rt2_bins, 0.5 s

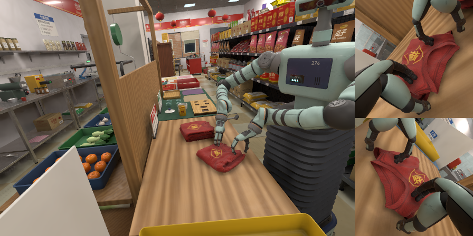R 462 -165 846, 12 3 -99, 78 62 12, 53, tips 13 7 105, 18 72 105, 3 72 106. L 435 -39 847, 13 3 -99, -97 21 -12, 48, tips 13 -9 105, 18 -70 105, 4 -70 105. Base. Camera 956 493 1333, -34 -86 -37, -91 41 -10

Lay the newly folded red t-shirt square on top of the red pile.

0 127 128 120 127 130 127 86 128 128 128 128 128 128 128 128 128 128 128 120 127 129 128 102 128 128 128 128 128 128 128 128 128 128 128 128
